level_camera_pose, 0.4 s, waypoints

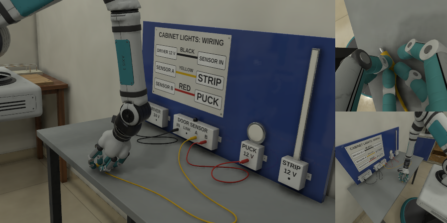R -186 484 986, -44 84 33, 67 55 -50, 7, tips 0 -11 145, 27 -9 147, 9 7 145, -9 7 145, -27 -9 147. Base. Camera 1301, 2 29 96, 100 -5 0
R453621496456584533567555450007t500500500i500500500m500500500r500500500l500500500 B500500500

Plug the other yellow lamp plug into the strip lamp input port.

R453617496456584533567555450000t500501500m495499498r505498498
